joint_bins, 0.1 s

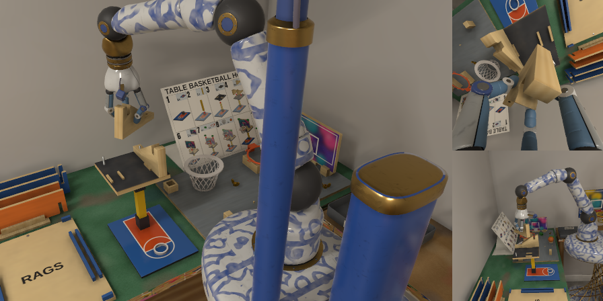R joints -13 22 15 84 -11 72 -7, 517 185 1142, 9 -5 -100, 79 61 4, 15, tips 0 -24 146, 6 10 142, -5 10 142. Torso joints 584. Base. Camera -461 493 1657, 72 -45 -53, -52 -85 1

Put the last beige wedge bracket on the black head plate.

124 126 134 129 125 127 115 27 128 128 128 128 128 128 128 128 128 128 128 128 128
